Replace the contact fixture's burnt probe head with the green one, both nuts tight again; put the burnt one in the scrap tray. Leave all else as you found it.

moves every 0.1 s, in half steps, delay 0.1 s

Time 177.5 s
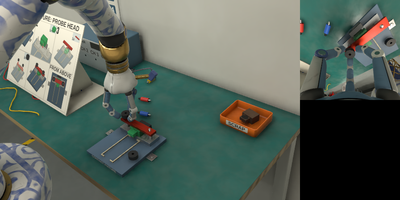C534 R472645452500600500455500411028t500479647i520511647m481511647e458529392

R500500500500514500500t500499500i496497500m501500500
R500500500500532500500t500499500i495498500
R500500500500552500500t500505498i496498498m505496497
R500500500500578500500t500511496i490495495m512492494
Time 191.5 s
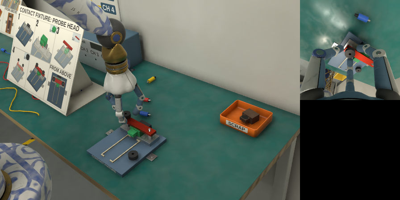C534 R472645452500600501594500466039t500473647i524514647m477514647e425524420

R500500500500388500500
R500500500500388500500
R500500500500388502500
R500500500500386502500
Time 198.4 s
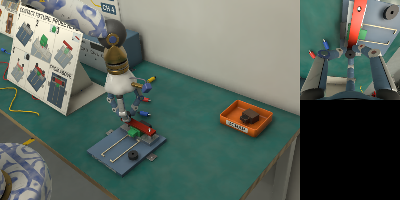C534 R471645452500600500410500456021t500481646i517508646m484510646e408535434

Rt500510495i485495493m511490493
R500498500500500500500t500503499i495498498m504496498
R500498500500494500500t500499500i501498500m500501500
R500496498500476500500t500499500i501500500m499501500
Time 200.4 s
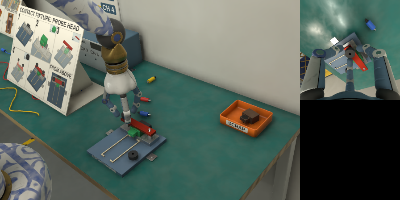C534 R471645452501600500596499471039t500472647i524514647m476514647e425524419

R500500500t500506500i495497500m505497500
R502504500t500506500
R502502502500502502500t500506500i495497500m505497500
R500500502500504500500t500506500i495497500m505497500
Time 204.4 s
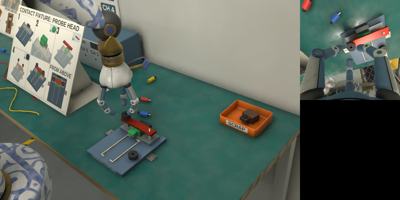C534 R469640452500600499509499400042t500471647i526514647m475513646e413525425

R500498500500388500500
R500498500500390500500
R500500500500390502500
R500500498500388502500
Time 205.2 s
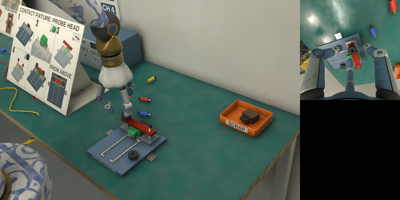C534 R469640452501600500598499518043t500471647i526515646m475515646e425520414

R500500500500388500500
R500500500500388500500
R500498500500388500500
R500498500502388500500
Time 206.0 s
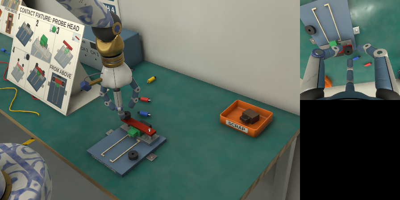C534 R469640452500600501462499593043t500471647i526514646m475515646e436519406

R500500498500390500500
R500500500502390500500
R500500500502388500500
R500500500500388500500
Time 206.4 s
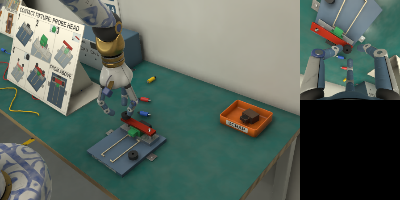C534 R470640452499600501410499544043t500471647i526514646m475515646e441520401

R500500500500388500500
R500500500502390500500
R500500500502390500500
R500500500500390500500
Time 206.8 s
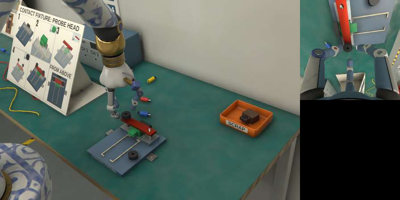C534 R469640452499600500407499464043t500471647i526515646m475515646e447522397

R500500500500392500500
R500500500502412500500
R500500500502436500500
R500500500500462500500
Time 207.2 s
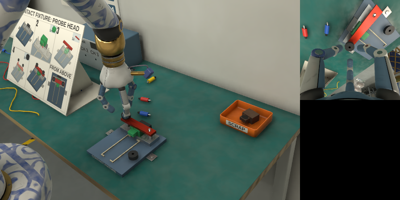C534 R470640452499600500448499414043t500471647i526515646m475515646e452525393

R500500500500480500500
R500500500500492500500
hold
hold
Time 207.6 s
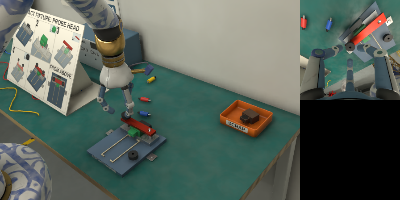C534 R469640452500600499457499410043t500471647i526515646m475515646e453525393

hold
R504502499e509506494
R508508499e516510493
R510516500502502498500e519514495
R508522499e518516499
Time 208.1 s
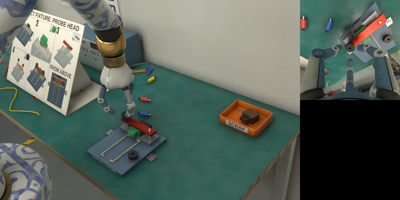C534 R471641452500600499457499410043t500471647i526515646m475515646e456527392

R504518499
R500510500
R500506500
R500502500
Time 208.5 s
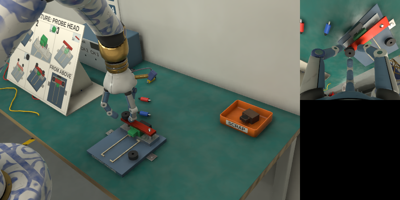C534 R471645452500600500456500410043t500471647i526515646m475515646e457529392

hold
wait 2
R500500500t500503500i498499500m502499500
Rt500505500i496498500m504498500
R500500500500502500500t500505500i496498500
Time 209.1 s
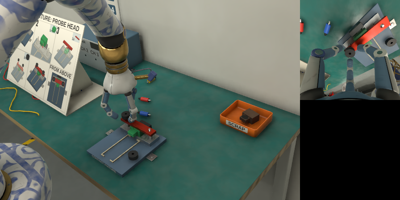C534 R471645452500600500456500410040t500472647i525514647m475514646e457529392

R500500500500504500500t500505500i496498500m504498500
R500500500500508500500t500505500i496498500m504498500
R500500498500514500500t500505500i496498500m504498500
R500500498500532500500t500505500i496498500m504498500
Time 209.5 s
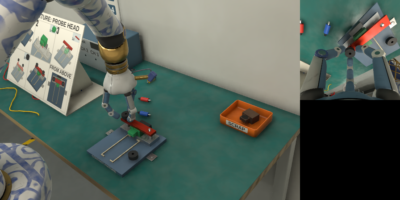C534 R471645452500600500452500412029t500479647i520512647m480512646e457528393

R500498500500554500500t500501500i496498500m504498500
R500498500498580502500t500500499i496497500m504497500
R500500498498604502500t500502499i499500500m500499500
R500500500500614500500t500509497i493497497m506495497
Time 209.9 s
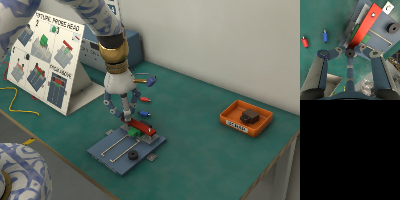C534 R471645452500600500417500444025t500479647i518509647m483511647e453526396

R500500500500616500500t500514495i487493493m513491493
R500498500498618500500t500517493i482491490m517488490
R498498500498618500500t500511495i486497493m511488493
R498498500498618500500t500511495i485499493m509486492
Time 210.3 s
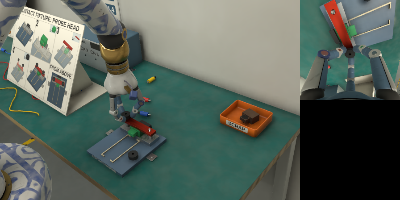C534 R472645452500600500407500537022t500482647i519504646m487515646e447524401

R498498500500618500500t500512494i482502493m508482492
R500498502500616500500t500514493i481503493m509478490
R502498502498618500500t500515493i481505494m507474491
R506498503498618500500i484504494m505473491
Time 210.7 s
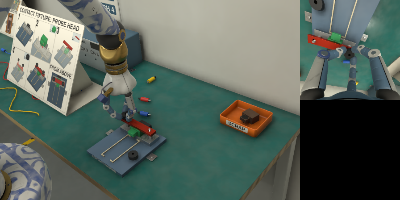C534 R471645451500600500458500591020t500481647i515503644m491518645e441522406

R508496501500618498500i486504495
R508498499500618498500
R507498495500618500500t501516492i489499495m501474492
R508498491498618500500t501516492i492497496m498475494
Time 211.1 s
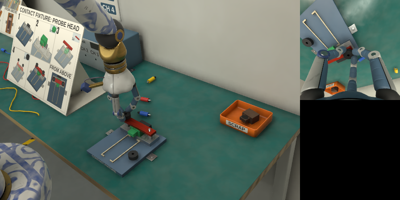C534 R470645453500600500542500591017t500480647i509510644m497516643e435522411

R508496489498620500500i491491493m501484495
R506496487498618500500
R504498487500620500500i487495493m494488500
R504498489498620500500i486496493m495487500
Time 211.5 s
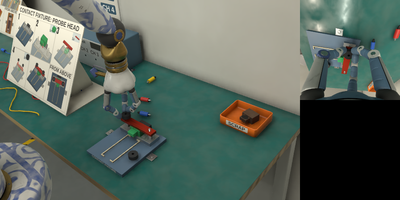C534 R471645453500600500596500526014t500483646i513503643m506513637e429523416

R504496487498618500500
R503496482498618500500t500512495m492488502
R501496482498618500500
R502500486498618500500t500513495i486504496m493494504
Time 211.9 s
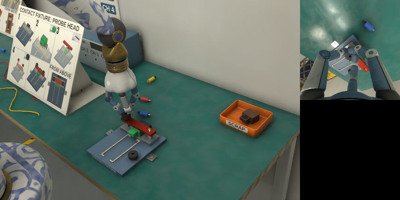C534 R471644453500600501582501443007t500486645i512495641m505505636e423524421

R504502489498618500500t500513494i485504496m497497502
R504502489498618500500
R504504487496618499500t500513494m500498501
R504504487496618499500
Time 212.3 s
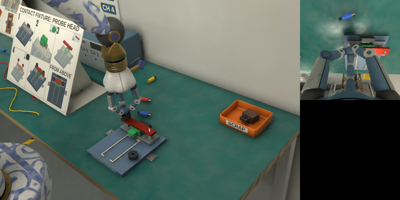C534 R471644454500600501510501400002t500487645i509491640m501500638e416527426

R502504486498616502500i488507497m501498500
R501504484498606502500t500513494m502498500
R501504482498596502500t500513494i488508497
R497506485498582502500
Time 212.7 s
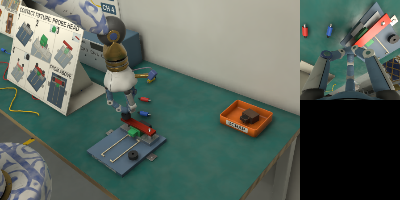C534 R472644453500600501434501425002t500488646i509490640m501501639e411531431

R494506487496568501500t500514493i487507497e478522520
R495506485496542501500m502497498e483516515
Rt500515493
R492506490
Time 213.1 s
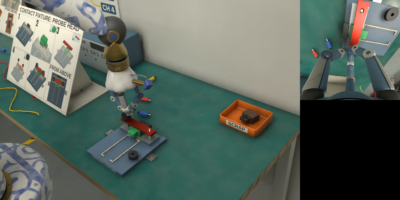C534 R473644453501600501410502457002t500488646i509491640m502501639e408533433

hold
Ri488504496
R490500490t500507495i494507499m495501502
R490494490t500493499i506515504m483508506
R489488492t500484500i516520506m474513507
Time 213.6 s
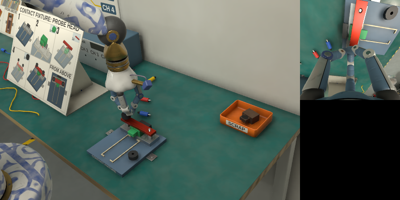C534 R472643452501600501410501457004t500486646i510494641m497503641e408533433

R493484495t500483501i517519506m478512506
R495488495497494504500i512512503
R491494492497482504500t500496500
R493496495498446502500
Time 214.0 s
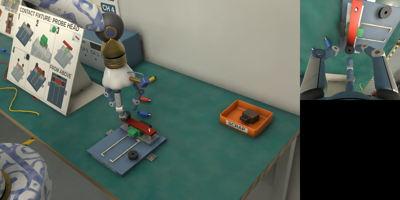C534 R470640451499600499411499454041t500470647i525513647m476514647e407531432

R498498498500408502500
R500500500500390502500
R500500500500388500500
R500500500500388500500
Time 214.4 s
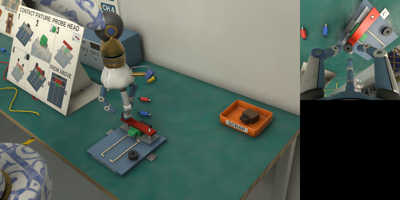C534 R470640451499600498458498409043t500470647i525515647m475515647e412527427

R500500498500388500500
R500500500502388500500
R500498500502388500500
R500500500500390500500
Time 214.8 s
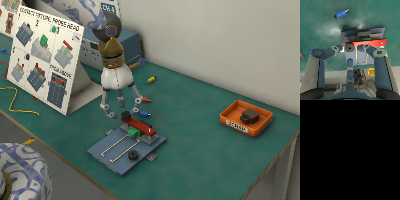C534 R470640451501600499540499408043t500470647i525515647m475515647e417523421

R500500500500390500500
R500500500500388502500
R498500498500388502500
R500498500500388500500
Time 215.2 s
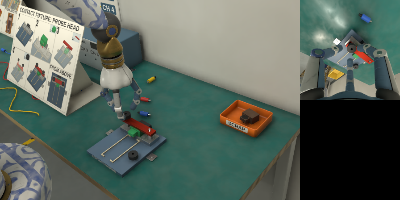C534 R470640451502600499594498467043t500470647i525515647m475515647e423520416

R500498500502388500500
R500500500500388502500
R500500500500390502500
R500500500502388500500
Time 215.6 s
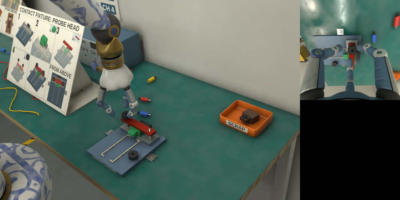C534 R470640451501600501588499548043t500470647i525515647m475515647e429519411

R500500498502390500500
R500500498500390500500
R500500500500390500500
R500500500500388500500
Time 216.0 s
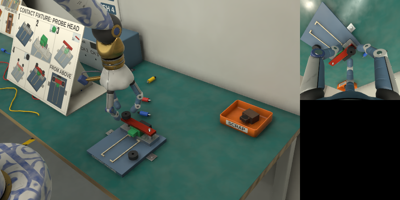C534 R470640451500600502524498597043t500470647i525515647m475515647e435519406

R500500500500388502500
R502500500500390502500e523506486
R502500500502390500500
R498500500502388500500
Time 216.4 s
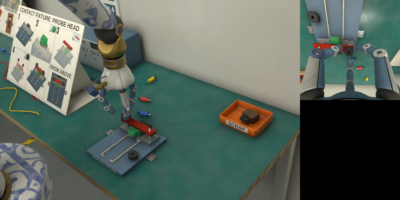C534 R470640451499600501444499583043t500470647i525515647m475515647e441520402

R498498500500388500500
R500500500500390500500
R500500500500390500500
R500500500502388500500
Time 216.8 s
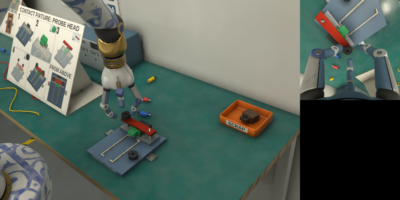C534 R470641451498600499401499515043t500470647i525515647m475515647e446522398

R500500500502388500500
R500500500502390500500
R500500500500394500500
R500498500500414500500
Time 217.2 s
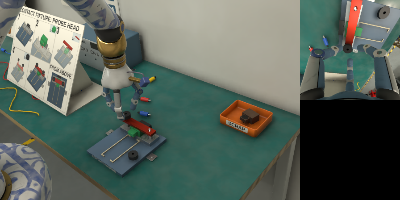C534 R470641451499600499423498437043t500470647i525515647m475515647e452524394

R500498500500438500500
R500500500500462500500
R500500500502480500500
R500500500502492500500
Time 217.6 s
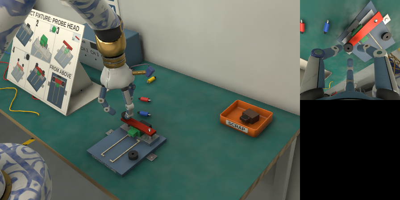C534 R470640451500600498455498411043t500470647i525515647m475515647e454526392

hold
hold
R504504503
R505508505
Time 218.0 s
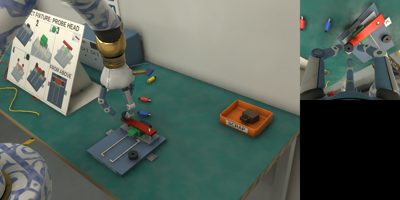C534 R470641451500600499457499410043t500470647i525515647m475515647e455526392

R505514505502502500500
R506520503
R504516501
R500510500500500498500
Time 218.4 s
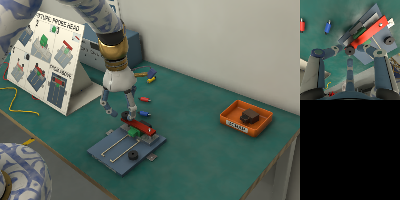C534 R472644452499600499456499410043t500470647i525515647m475515647e456528393

R498506500
hold
hold
hold
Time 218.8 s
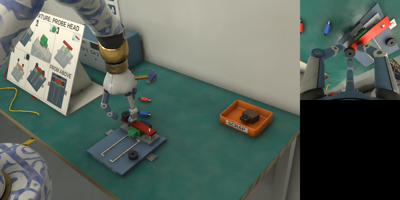C534 R471645452500600500456500410043t500470647i525515647m475515647e456528394

R500500500t500503500i497498500m503498500
R502502500t500505500i495497500m505497500
R502502500500502500500t500505500
R500500500500504500500t500505500i495497500m505497500
R500500500500508500500t500505500i495497500m505497500
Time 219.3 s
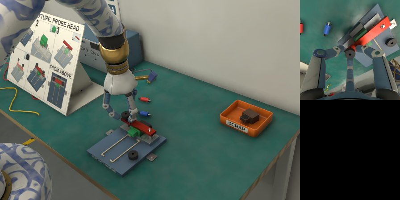C534 R472645452500600500455500411031t500476647i521512647m480512647e456528394

R500500498500514500500t500505500i495497500m505497500
R500500500500532500500t500505500i495497500m505497500
R500500500500552500500t500505500i499500499m501499499
R500500500500582500500t500503498i494498497m506496497
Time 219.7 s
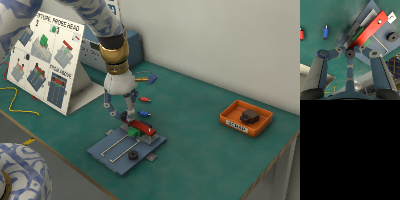C534 R472645452500600500435500424024t500480647i518509647m483511648e455527395

R500500500500604500500t500508496i487495494m512491493
R500500500498614500500t500513493i480492490m518486489
R500498500498616500500t500514493
R500498500500618500500i480495491m515483490
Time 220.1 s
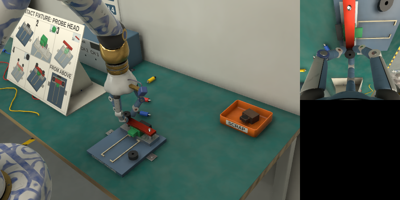C534 R472646452500600499400500495021t500481646i517504646m487515646e449525400

R500498502500616500500i480500491m512479490
R500498502500618500500i479504492m509476490
R501496504500618500500i480509493m506472490
R503496505500618500500i482509494m504471490
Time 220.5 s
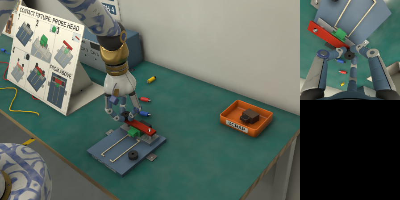C534 R471646451499600500431500572018t500482645i514500644m494519645e443523405

R507496505500618498500t501514494i484510495
R509498504498618500500t501513494m503472491
R512498502498618500500t501514494i487501495m500474493
R511496498500620498500t501514493i492495496m496476495
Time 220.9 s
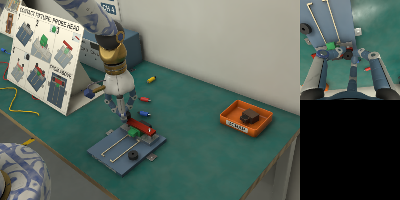C534 R470646453499600500511501599016t500480646i508511644m500514642e437523410

R511496494500618498500t500514494i491489493m501485496
R512496492500618498500
R510496490500620500500t500515493i487492492m500485496e467502527
R508498489500620500500i485496492m494486500e467504527
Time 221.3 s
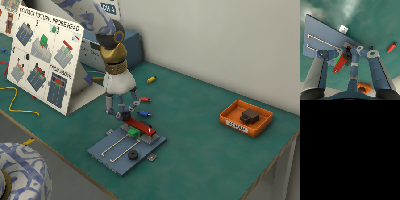C534 R471645453500600501583500556014t500482646i513502644m508511637e430523415

R508500491498618500500t500515494i482498492m491488503e471506523
R508500489498618500500i482501492m489489504e474508522
R507500485498620500500i485501494m492489502
R507500483498618500500
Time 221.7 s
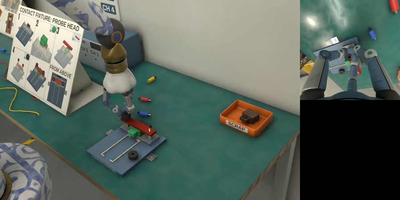C534 R471645454500600501596500472008t500487644i510494641m510507635e424525421

R506498481498616500500t500510495i486504496m493491503
R504498480498618500500t500511495
R499500482498620502500i485506496
R497500481498618502500t500512495m493495503
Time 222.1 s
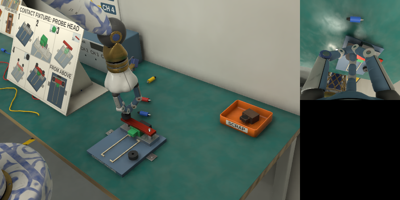C534 R472645454500600500530500405009t500487645i510489640m510502635e418527426

R497502481498618502500m494496503
R496506487498618500500i486507496
R498506487498616502500t500514493i486507496m498495501
R500506486498604502500
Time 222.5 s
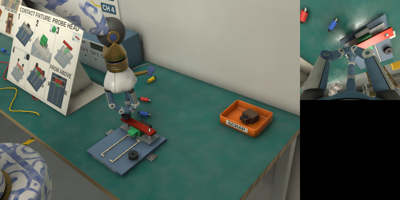C534 R471644454501600501457501410006t500487646i508489640m506501637e411531431

R500508486498594502500
R496510487498582502500
R496510489498568502500t500499501i500516507m488504509
R496510487497540504500i497515507m490503509
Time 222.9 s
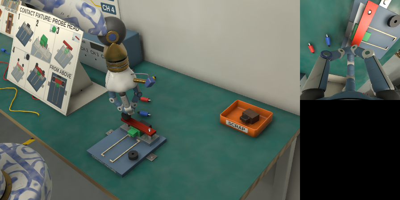C534 R472644453501600501413502451005t500486646i509489640m504500638e407534434

R494510489497514504500i497514506
Ri495513505m494504507
Ri494512504m495504506
Rt500504498i498512503m492506506
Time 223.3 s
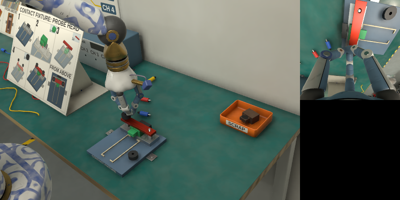C534 R472643452501600501410501457006t500484648i509489643m501498641e407535434

R493510495t500500498i502514503m488509506
R493504495t500493499i510519504m479513506
R492496497t500487499i516522504m474516506
R492490497t500488500i516522503m475515505
R492492497498494502500i511516501m479513504
